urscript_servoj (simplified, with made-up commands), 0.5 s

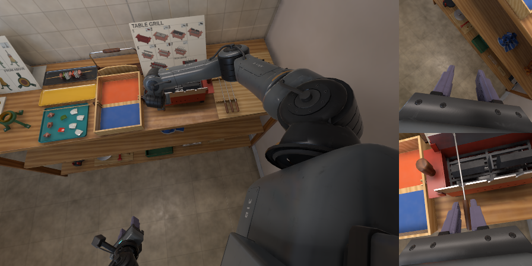R joints 44 47 -62 78 -65 -57 -17, 529 -427 162, 25 -44 -86, -86 -50 0, 23. L joints 62 51 -103 123 -33 -48 -65, 388 126 211, 43 -25 -87, -35 -93 10, 46. Torso joints 785. Base. Head -69 69. Camera 180 -52 932, 13 -34 -93, -93 -36 0
right: servoj([0.7597, 0.8181, -1.0867, 1.3689, -1.1313, -0.9891, -0.2896])
right: rq_move(194)
left: servoj([1.0744, 0.8863, -1.8046, 2.1536, -0.5689, -0.8365, -1.1328])
left: rq_move(130)
set_torso([0.785])
set_base([0.000, 0.000, 0.0000])
set_head([-1.2002, 1.2000])

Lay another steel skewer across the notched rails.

right: servoj([0.6729, 0.9842, -1.0416, 1.5872, -1.1944, -0.9744, -0.1887])
set_base([0.000, 0.000, -0.0001])
